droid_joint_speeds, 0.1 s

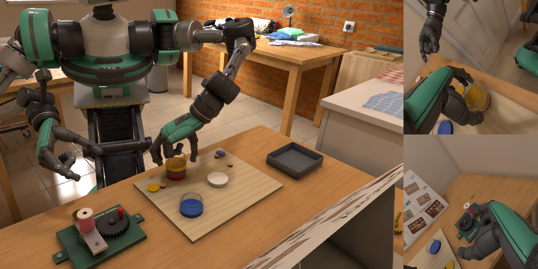R joints 43 40 -34 120 24 -57 113, 608 -77 113, 43 80 -42, 83 -53 -16, 47, tips 15 5 124, 15 89 125, 6 44 74, -10 40 66, -22 39 60. L joints 117 41 -112 79 139 -67 -75, 558 133 59, -2 1 -100, 16 99 0, 69, tips 15 -4 124, 24 -88 125, 6 -88 125, -10 -41 66, -22 -40 59. Torso joints 160. Base. Camera 1195 -14 478, -84 28 -47, 30 95 4

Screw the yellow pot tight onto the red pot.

[0.00, 0.00, 0.00, -0.01, 0.00, 0.00, 0.00, 0.52, 0.000, 0.000, 0.000, 0.000, 0.000, 0.000, 0.000, 0.000, 0.000, 0.000, 0.000, 0.000, 0.000, 0.000, 0.000, 0.62, 0.30, -0.67, 0.89, -0.76, 1.29, 2.21, 0.28, 0.000, 0.000, 0.000, 0.000, 0.000, 0.000, 0.000, 0.000, 0.000, 0.000, 0.000, 0.000, 0.000, 0.000, 0.000, 0.000, 0.000, 0.000, 0.00]
